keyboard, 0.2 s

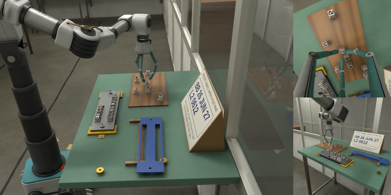R -38 620 1267, 0 100 0, 65 0 -76, 31, tips 0 -22 200, 19 11 199, -19 11 199. Base. Camera 680, -3 50 86, 100 5 0

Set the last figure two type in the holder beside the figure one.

> d2 f14 w1 x1
